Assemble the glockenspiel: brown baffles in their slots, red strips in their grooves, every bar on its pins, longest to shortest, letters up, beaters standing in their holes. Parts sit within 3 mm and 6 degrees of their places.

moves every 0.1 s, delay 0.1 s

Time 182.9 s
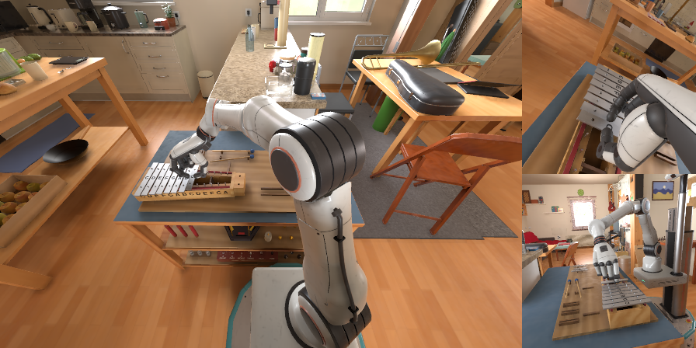C548 R432633366497599485400498505006t525547655i526584657m509564589r485561579l469559572e519540295 E500548

R501504499
R501503499
hold
R501499499
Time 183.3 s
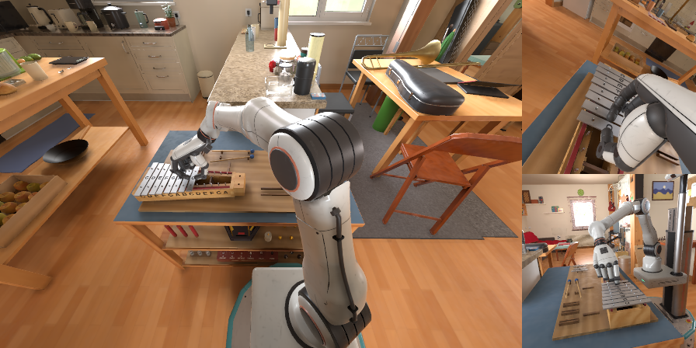C548 R432635366497599485400498505006t525547655i526584657m509564589r485561579l469559572e519541296 E500548

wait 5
Rt501507497i501493497
Rt500501500i500499500
Rt500499500i500501500
Rt500498500i500502500
Rt500497500i500503500
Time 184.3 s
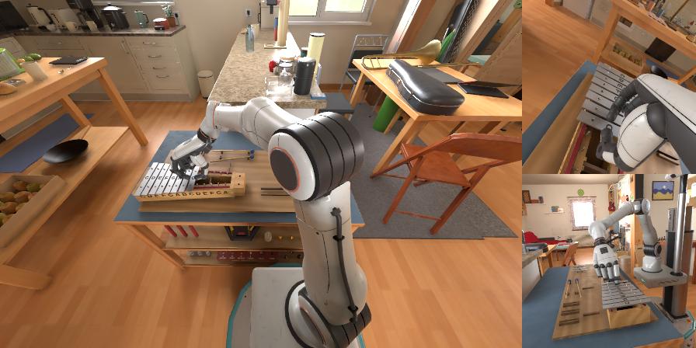C548 R432634366497599485400498505006t525546655i526584657m509564589r485561579l469559572e519541296 E500548

Rt500497500i500504500
R500499500i499505500
hold
Rt500499500
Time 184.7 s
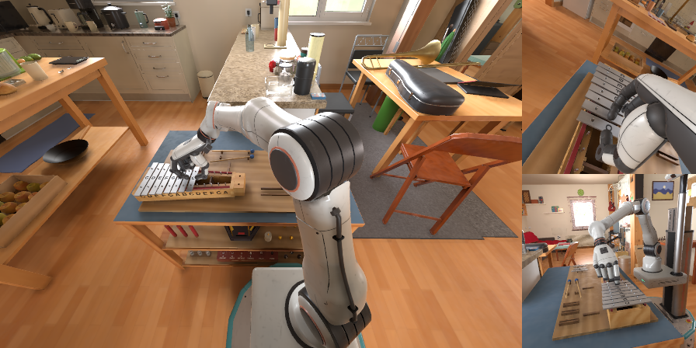C548 R432635367497599485400498505012t525543655i526589656m509564589r485561579l469559572e519541296 E500548

R501499499i500502501
R501497499r501500500l499500500
R501493499i500501501
R505489501m500499503r501499502l500499502
R515484505t500501500i500499500m500498509r500496505l501498505
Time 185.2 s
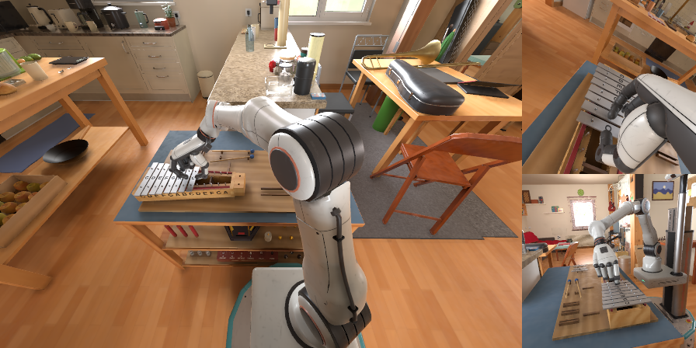C548 R432633366497599485400498505014t525542655i525591657m509564589r486561580l468559572e519540295 E500548

R527482510m500497511r499497509l503496506
R540483515499500500500i500499499m500499510r499499506l502498507
R548487518i499499499m499500507r500499504l501500505
R550492519r500500503l500500505
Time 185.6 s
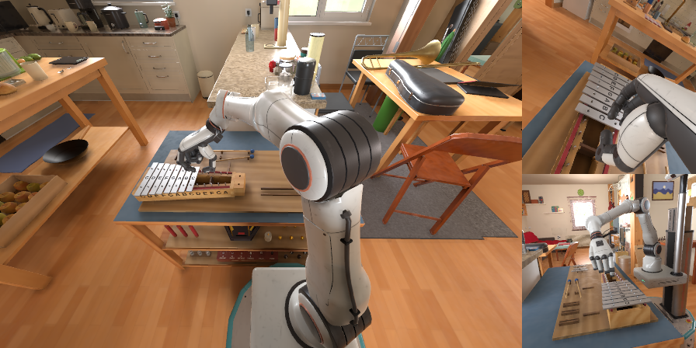C548 R443627371497599485400498505011t525543655i525590657m509561600r486558588l470555579e523539294 E500548

R551496520m500500503r500500503l500500503
R552502520r500500503l500500502
R552506519r500500503l501500502
R552510519500499498500
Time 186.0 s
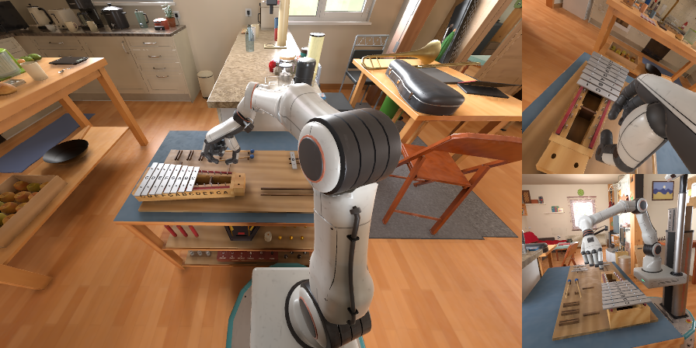C548 R465625379496599485400497506010t525544655i525590657m509561605r486558591l469556583e529539296 E500548

R550512519r500500502
R550513519
R550513519
R550513520
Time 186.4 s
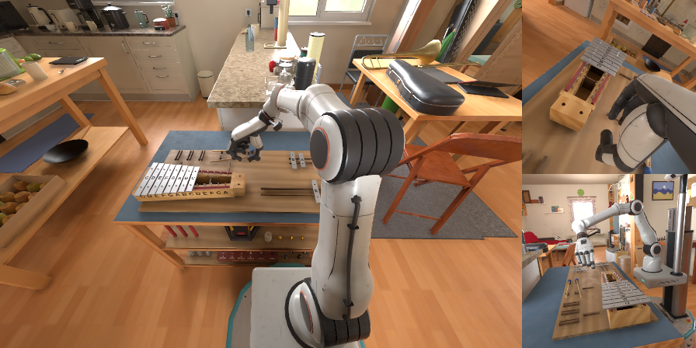C548 R487630388497599485400498505011t525544655i525590657m509561605r486557594l470556585e535541302 E500548

R550514520
R551514519
R551513519
R550513519500500498500
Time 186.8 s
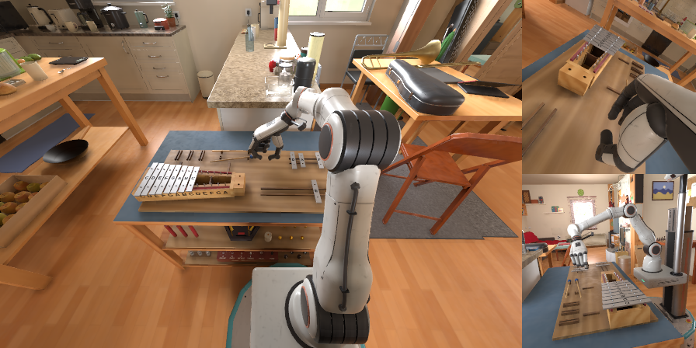C548 R509637392497599485400498505011t525544655i525590657m509561605r486557594l470556585e541547306 E500548

R549513519
R548513518
R543511516
R533508512
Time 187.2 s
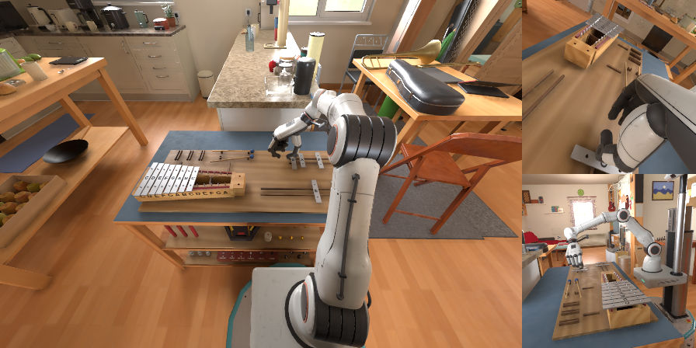C548 R531642400498599484400499505011t525544655i525590657m509561605r486557594l470556585e549554315 E500548

R521505508
R509503503
R502500500
hold
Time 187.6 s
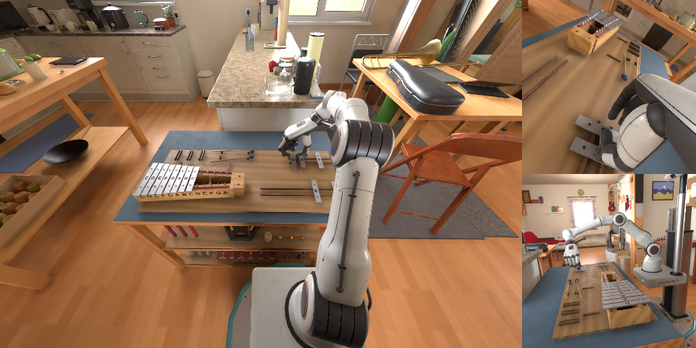C548 R541645404498599484400499505011t525544655i525590657m509561605r486557594l470556585e553560319 E500548

hold
hold
hold
R499500499
hold
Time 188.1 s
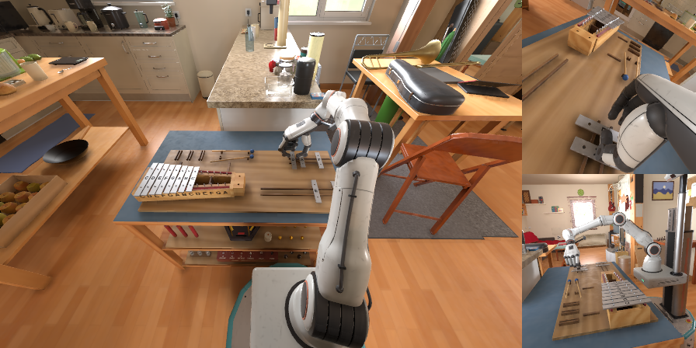C548 R541645404499599484400500505011t525544655i525590657m509561605r486557594l470556585e553559319 E500548

hold
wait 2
R501501498
R502502497
R502503497
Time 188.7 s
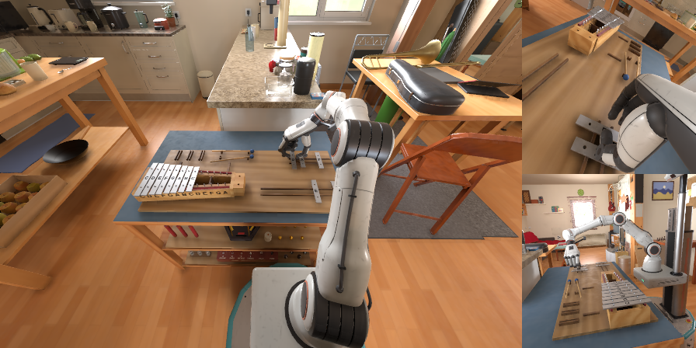C548 R541646404499599484400500505011t525544655i525590657m509561605r486557594l470556585e553559319 E500548

R501503498
R501504499
R501504499
R500504499
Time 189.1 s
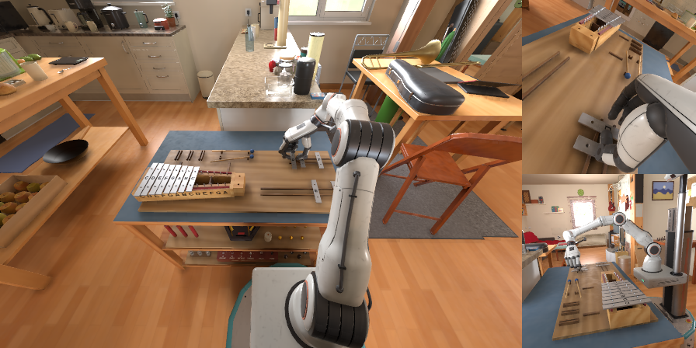C548 R542648403499599484400500505011t525544655i525590657m509561605r486557594l470556585e554559319 E500548

R500504499
R500504499
R500503499
hold
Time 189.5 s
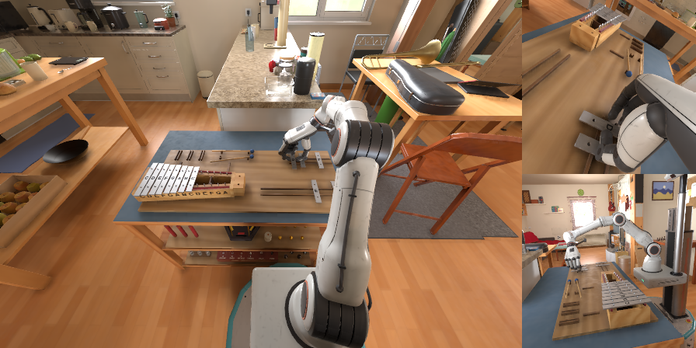C548 R542650403499599484400500505011t525544655i525590657m509561605r486557594l470556585e554560320 E500548

R500499499
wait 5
Rt499501500i500499500
Rt500505500i501495500
hold
Rt500504500i500495500
Rt500503500i500495500
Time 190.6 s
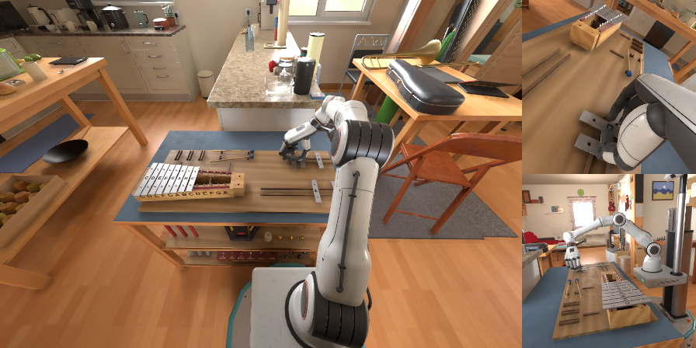C548 R542650403499599484400500505005t525547655i525586657m509561605r486557594l470556585e554560320 E500548

Rt500500499i500498499r500500499l500500499
Rt500504496i501494496m500500496r500500496l500500497
Rt501509495i502490494m500499495l501500496
Rt501510495r500500496l501501496
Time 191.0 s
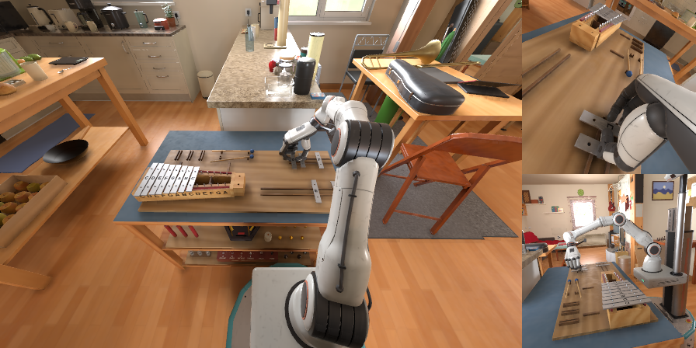C548 R542650403499599484400500505005t524547654i525584656m509561603r486557591l470556583e554560320 E500548

Rt501512495i502489495m500500495r500500496l501501496
Rm500500495r500500496l501501496
R500496499r500501496
R499492499m500500496r500501496l500501497
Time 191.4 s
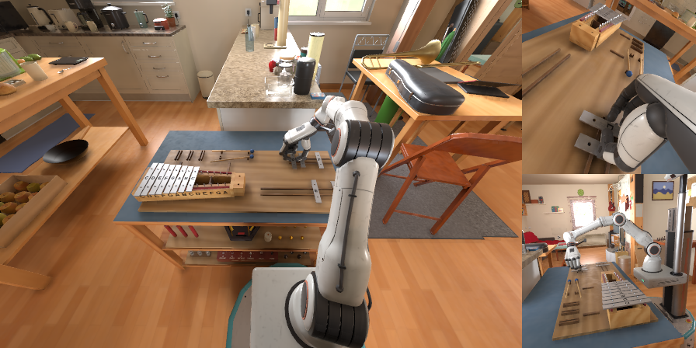C548 R542650403499599484400500505004t524547655i525584656m509561597r486557586l470557578e554560320 E500548

R491489496m500500496r500501496l500501497
R481488491
R469486486m500501497r499501497l500501497
R460485482
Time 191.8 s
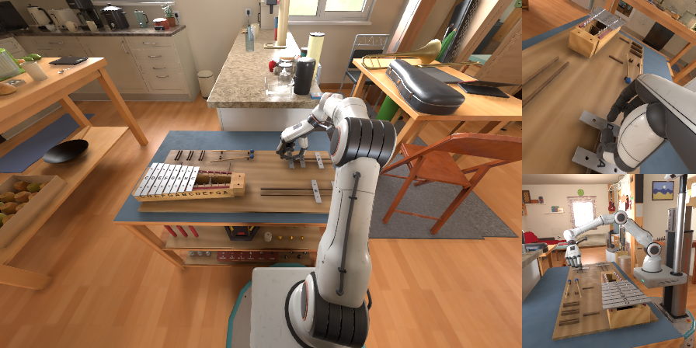C548 R536645401499599484400500505004t524547655i525584656m509561592r486558582l470558575e552557317 E500548

R455485480
R454485480m500502498r500502499l500501499
R454485480
R454486479
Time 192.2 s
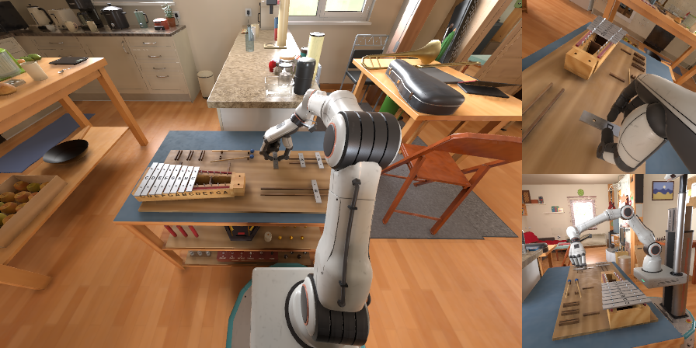C548 R516639393500599485400501505005t524547655i525584656m509563590r486560580l469559573e544548308 E500548

R454486479
R454485480
R455485480
R455485480
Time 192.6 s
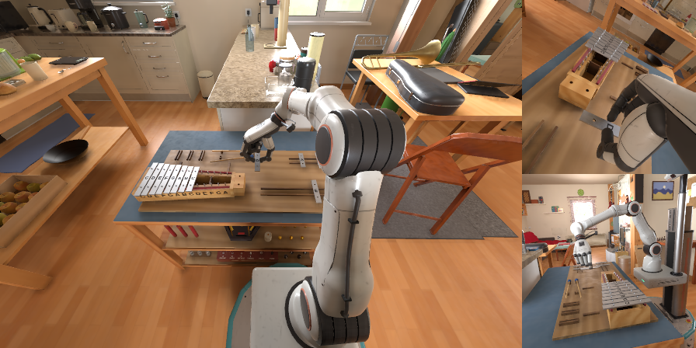C548 R495633389500599485400501505006t524547655i525584656m509564589r486560580l469560572e537542304 E500548

R454485480
R454486480
R454487479500500501500
R454488479
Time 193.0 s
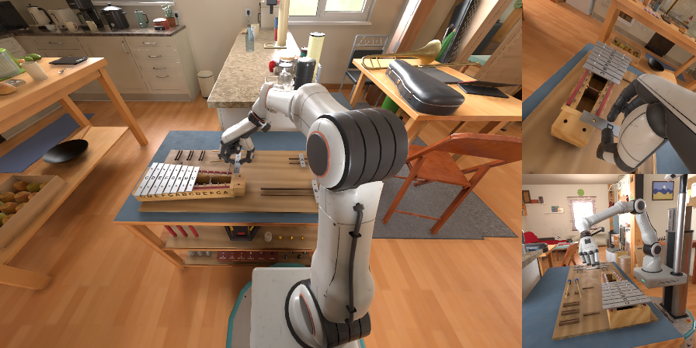C548 R474627380500599484400501505006t524547655i525584656m509564589r486560580l469560572e532539297 E500548

R454493479
R453498479
R455504480500500501500
R459508482
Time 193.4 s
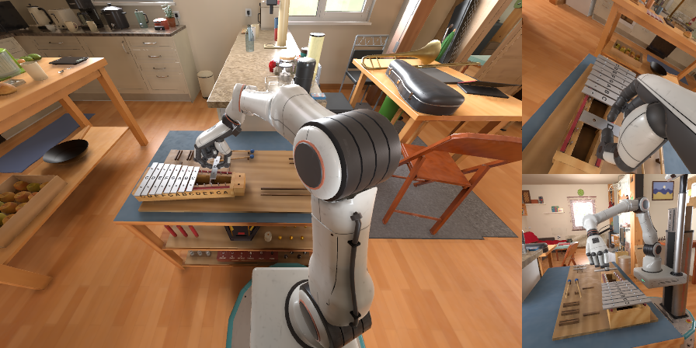C548 R453625371501599484400501505006t524547655i525584656m509564589r486560580l469560572e527538293 E500548

R469510486
R482509491
R492505496
hold
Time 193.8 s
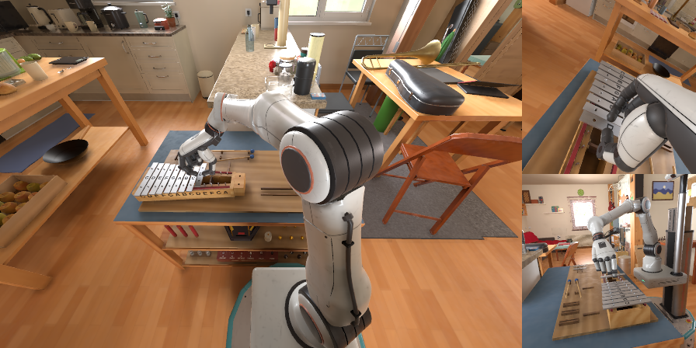C548 R441629366500599484400501504006t524547655i525584656m509564589r486560580l469560572e522539293 E500548

hold
hold
hold
hold
hold
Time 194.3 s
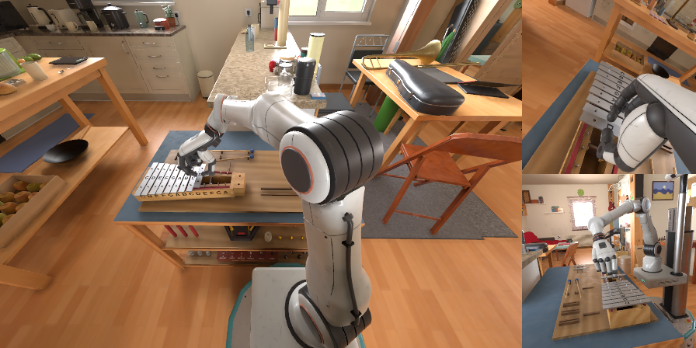C548 R441630366499599484400500505006t524547655i525584656m509564589r486560580l469560572e522539293 E500548

hold
R502499499
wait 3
R499500499
R497501499
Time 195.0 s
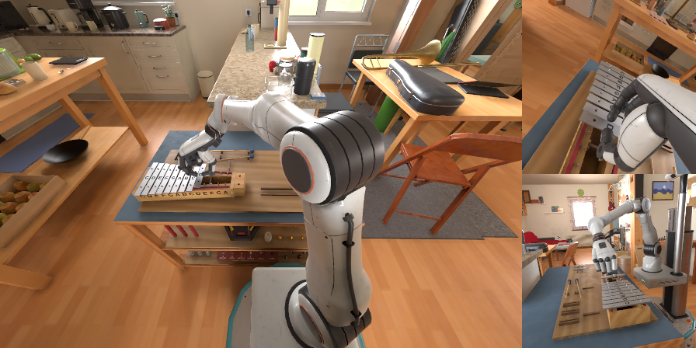C548 R441630366499599484400500505006t524547655i525584656m509564589r486560580l469560572e522539293 E500548

R496502499500501501500
R496502499
R498502499
R500502499500500500500
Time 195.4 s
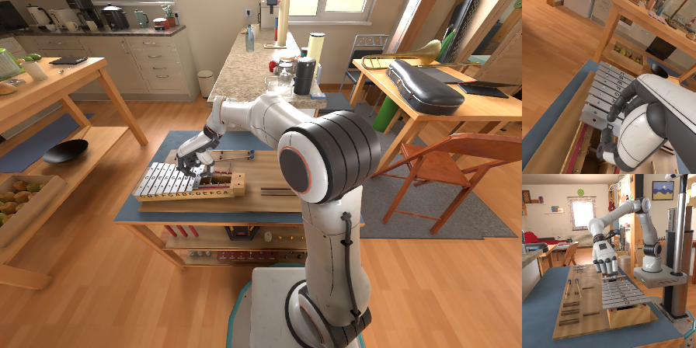C548 R439631366499599484400499505006t524547655i525584656m509564589r486560580l469560572e522539293 E500548

R501503499
R501503500
R501503500
R501504499
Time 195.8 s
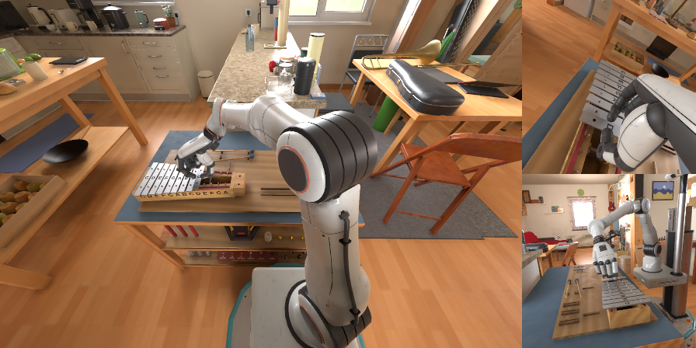C548 R439633366499599484400500505006t524547655i525584656m509564589r486560580l469560572e521539294 E500548

R501504499
R501503499
R501502499
R501499499
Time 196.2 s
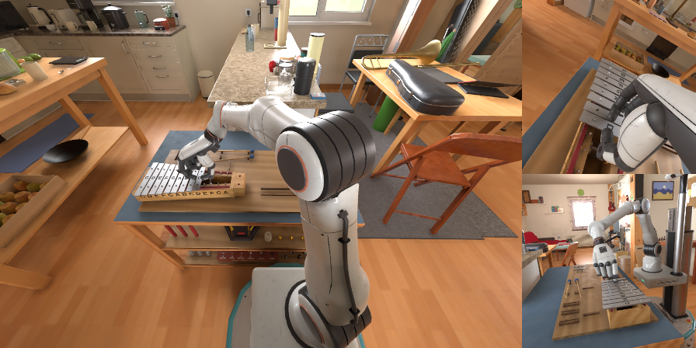C548 R439635366498599484400499505006t524547655i525584656m509564589r486560580l469560572e521539294 E500548

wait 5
Rt502510496i502491496
Rt501504499i501497499
Rt500499500i500501500
hold
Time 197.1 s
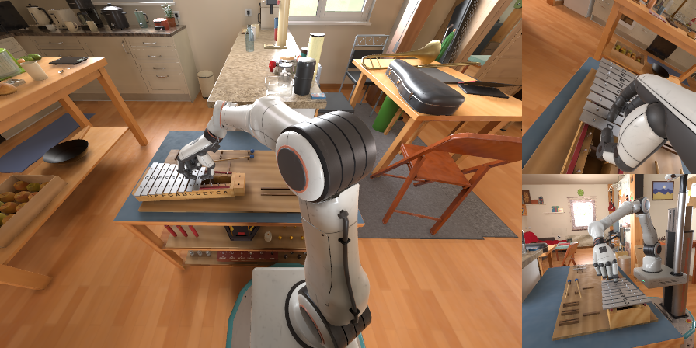C548 R439635366499599484400499506006t525547655i526584656m509564589r486560580l469560572e521539294 E500548

Rt499497500i499503500
Rt500497500i499503500
Rt500497500i499504500
hold
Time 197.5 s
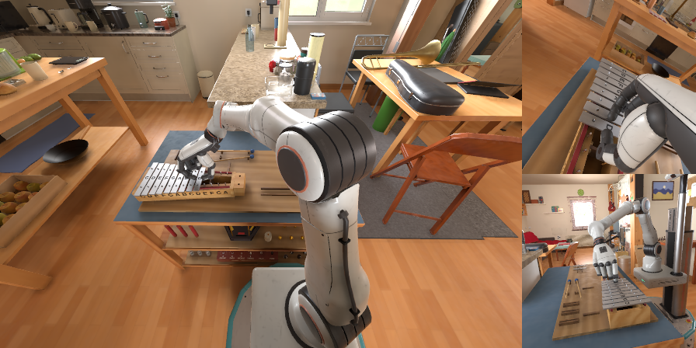C548 R439635366499599484400499506009t524544655i525586656m509564589r486560580l469560572e521539294 E500548

Ri500503500
hold
R501498500
R501495500
R502492499m500499505r500499502l501498503
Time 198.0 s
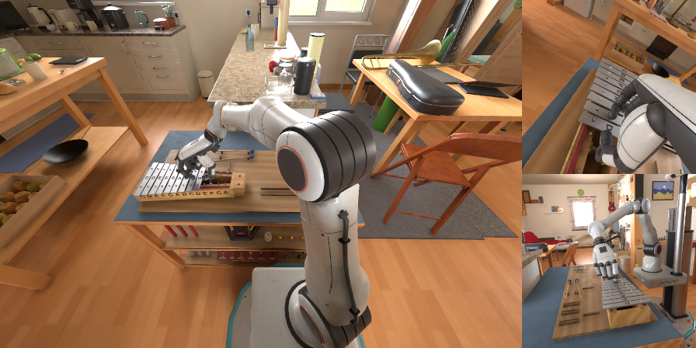C548 R439634366499599484400500505013t524542655i525590656m509564589r486560580l469560572e521539294 E500548

R510488499t500501500m500499508r500496505l501497504
R520485499m500499508r500498508l501497508
R535488498m499500509l500499505
R546493497m499500508r500500503l500499504
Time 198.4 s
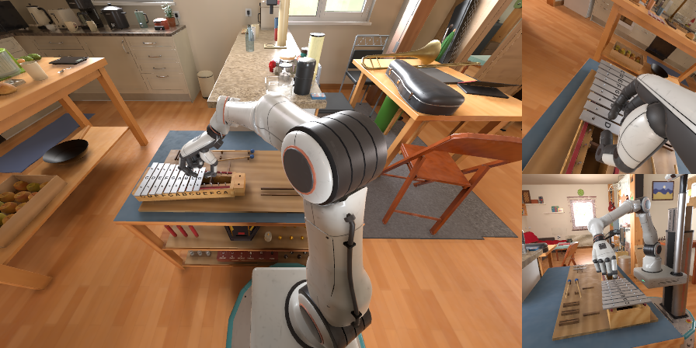C548 R443630366498599484400499506012t524543655i525590656m509562596r486557585l469556577e524538292 E500548

R551497498m500500506r500500503l500500502
R552499498m500500503r500500503l501500502
R552501497r500500503l501500502
R552503497499499499500m500500501r500500503l501500503
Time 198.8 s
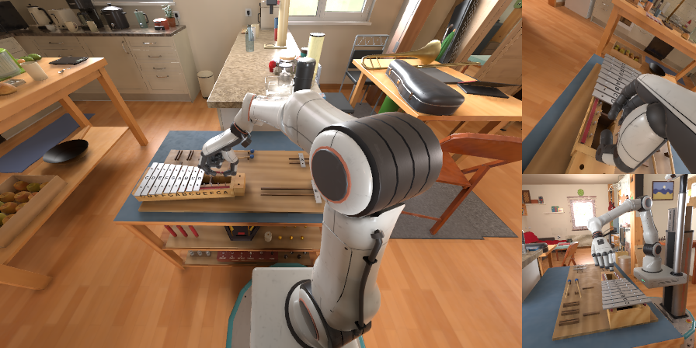C548 R464628365497599485400498506011t524543655i525590656m509562604r486558590l469556581e531535285 E500548

R552505498r500500503
R553506498l500500502
R552507498
R553508498
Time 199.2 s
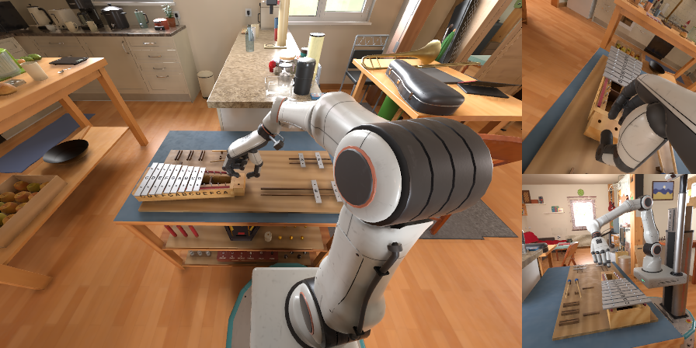C548 R487630364497599485400498506011t524543655i525590656m509562605r486558594l470556584e537533282 E500548

R552508498
R552507497
R552508497
R552508498500499499500
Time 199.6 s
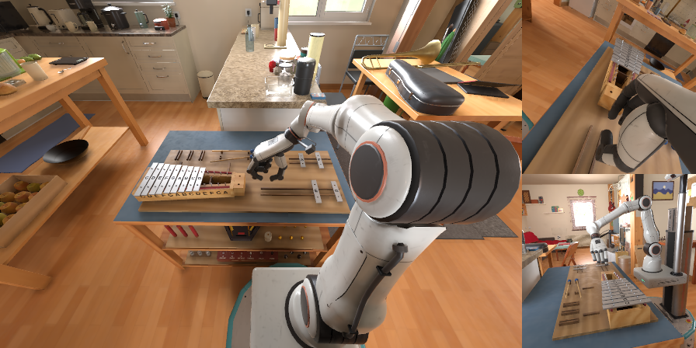C548 R510634363497599485400498506011t524543655i525590656m509562605r486558594l470556585e541533281 E500548

R552509498
R551509498
R551511499
R551512498
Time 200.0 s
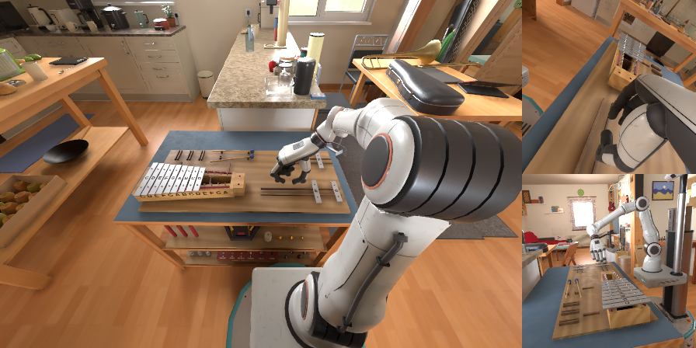C548 R532637362497599485400497505011t524543655i525590656m509562605r486558594l470556585e545534284 E500548

R549513498
R545512499
R534510498
R522507499
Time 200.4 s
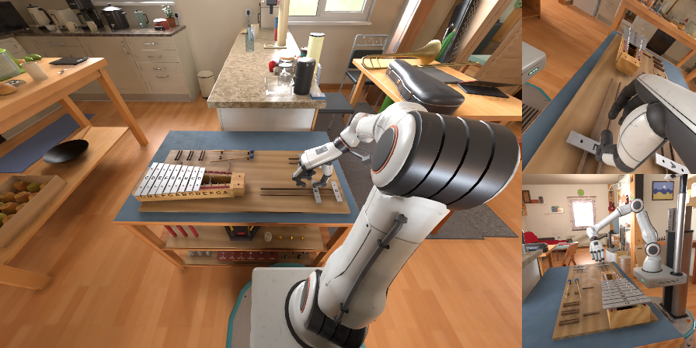C548 R553643362497599485400497505011t524543655i525590656m509562605r486558594l470556585e552536290 E500548

R511503499
R504501499
hold
R500499500
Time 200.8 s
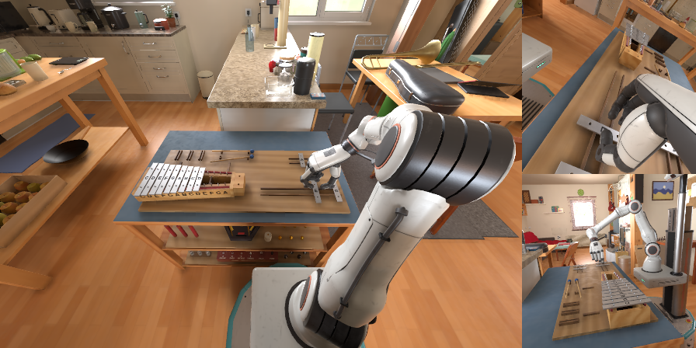C548 R559645361497599484400498505011t524543655i525590656m509562605r486558594l470556585e554538291 E500548

hold
R500500498
R500502497
R501503497
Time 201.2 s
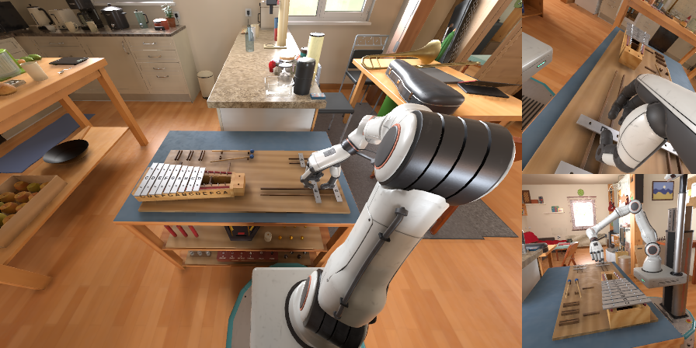C548 R559645361498599484400499505011t524543655i525590656m509562605r486558594l470556585e554537291 E500548

R501504498
R500504498
R500504499
R500504499
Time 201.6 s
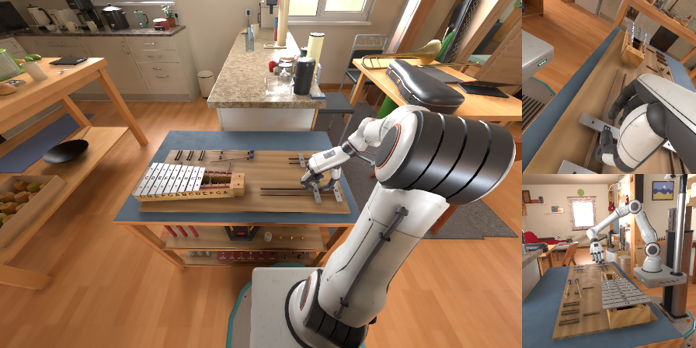C548 R560647361498599484400499505011t524543655i525590656m509562605r486558594l470556585e554538292 E500548

R500504499
R500504499
R500504499
R500503499
